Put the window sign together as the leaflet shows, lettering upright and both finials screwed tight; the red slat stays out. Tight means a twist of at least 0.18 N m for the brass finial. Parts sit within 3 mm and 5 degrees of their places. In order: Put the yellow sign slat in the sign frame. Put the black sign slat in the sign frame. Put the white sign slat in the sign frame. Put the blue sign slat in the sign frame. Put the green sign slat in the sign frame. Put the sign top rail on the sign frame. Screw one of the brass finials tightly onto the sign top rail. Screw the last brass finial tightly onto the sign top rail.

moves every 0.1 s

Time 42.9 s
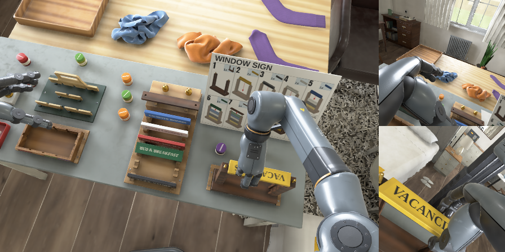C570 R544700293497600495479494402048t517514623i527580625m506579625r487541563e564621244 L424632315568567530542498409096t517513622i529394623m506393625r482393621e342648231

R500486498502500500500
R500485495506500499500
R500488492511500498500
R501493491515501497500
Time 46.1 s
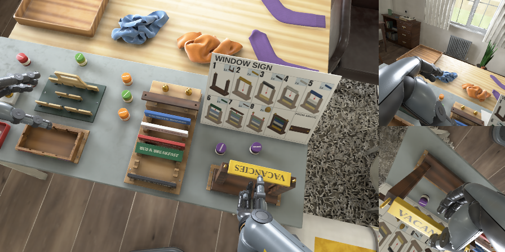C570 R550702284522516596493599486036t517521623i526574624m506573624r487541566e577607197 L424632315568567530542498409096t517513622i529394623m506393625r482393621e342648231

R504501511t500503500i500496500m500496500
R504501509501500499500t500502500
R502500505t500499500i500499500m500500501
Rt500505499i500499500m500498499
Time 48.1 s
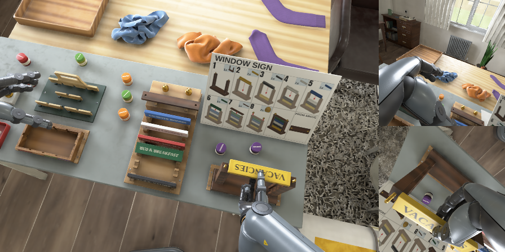C570 R551702288523514596494599487009t517534624i525559625m506560624r487541566e577607200 L424632315568567530542498409096t517513622i529394623m506393625r482393621e342648231

Rt502521493i500494497m500493497
R500496501t502518494i499492497
R500491502m500492497r500500497
R501484503t502516495
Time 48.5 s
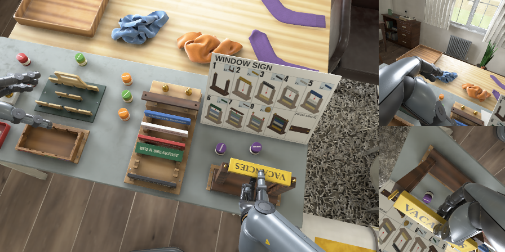C570 R551700288522514596494599487007t517536623i525559625m506560624r487541562e577607199 L424632315568567530542498409096t517513622i529394623m506393625r482393621e342648231

R501480504r500500497
R501482504r500500497
R500487503
R500493502r500501497
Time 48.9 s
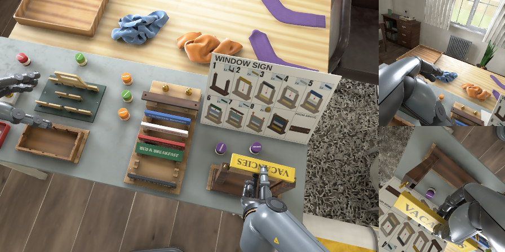C570 R552693290522514596494599487007t517536624i525560625m506560624r487541559e577605193 L424632315568567530542498409096t517513622i529394623m506393625r482393621e342648231

hold
hold
Rr500501499
hold
R501499500498499499500
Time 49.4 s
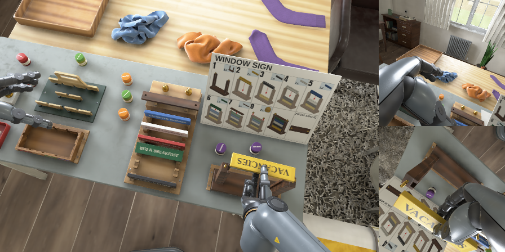C570 R552693290522514596494599487007t517536624i525560625m506560624r487542557e577605193 L424632315568567530542498409096t517513622i529394623m506393625r482393621e342648231

R501498500496497499500
R502497501493494498500
R502496502490492497500
R503495503488490497500
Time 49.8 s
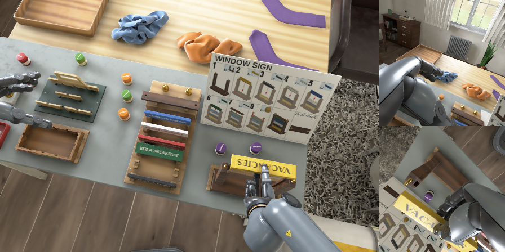C570 R552692290516524596498597476007t517536624i525560625m506560624r486542557e576604191 L424632315568567530542498409096t517513622i529394623m506393625r482393621e342648231

R503494505487489497500
R503493505486488496500
R502494505486487496500
R502494505486488497500
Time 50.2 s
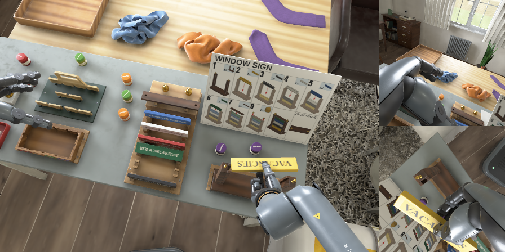C570 R553690292501543590509590458007t517536624i525560625m506560624r486542557e576603192 L424632315568567530542498409096t517513622i529394623m506393625r482393621e342648231

R502494505486488497500
R502494505486488496500
R502494505486488496500
R502495505486488496500
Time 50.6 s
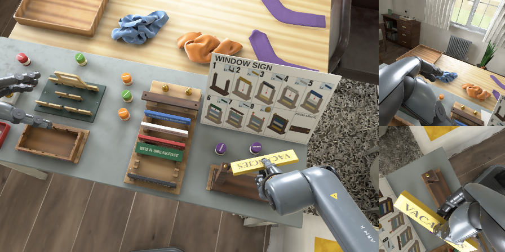C570 R553688293489561578522579442007t517536624i525560625m506560624r486542557e576604196 L424632315568567530542498409096t517513622i529394623m506393625r482393621e342648231

R502495506486488496500
R502495506486488496500
R502494506486489496500
R502495505486489496500
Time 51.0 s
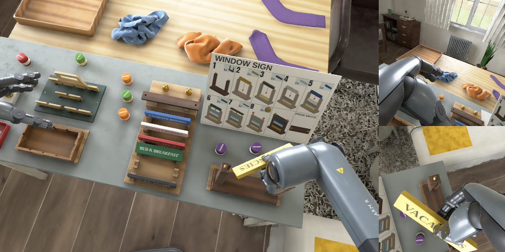C570 R554687295480577561537563432007t517536624i525560625m506560624r486542557e577606205 L424632315568567530542498409096t517513622i529394623m506393625r482393621e342648231

R502495506486488496500
R501495506485488496500
R501496505485489496500
R500496504486489496500
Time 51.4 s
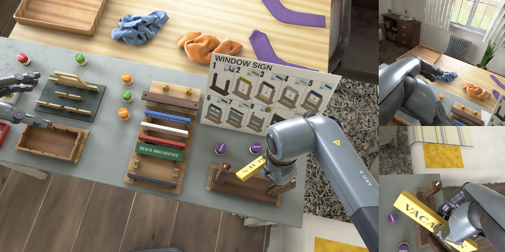C570 R554685297475589538553545428007t517536624i525559625m506560624r486542557e576609216 L424632315568567530542498409096t517513622i529394623m506393625r482393621e342648231

R500497503487488495500e493502525
R500498502492486495500
R499498501497484495500
R499499499499483495500
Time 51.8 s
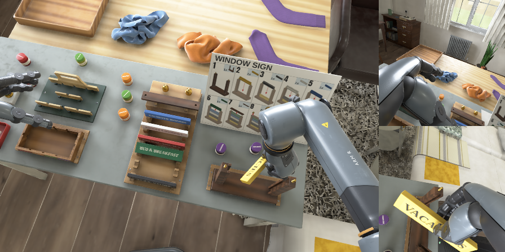C570 R554684297475595521570532436007t517536624i525559625m506560624r486542557e574609223 L424632315568567530542498409096t517513622i529394623m506393625r482393621e342648231

R499499499501482495500
R500499499501482496500
R499499499501482496500
R499499499501482495500
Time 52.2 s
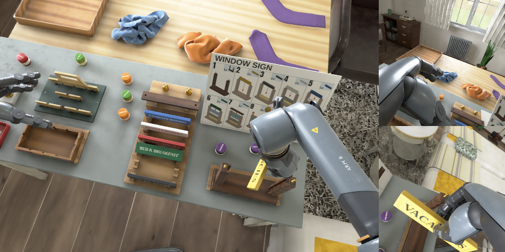C570 R554684297477596516584528454007t517536624i525559625m506560624r486542557e574608221 L424632315568567530542498409096t517513622i529394623m506393625r482393621e342648231

R499499499501482495500
R499500498501482496500
R498500498502482496500
R498500498502482496500
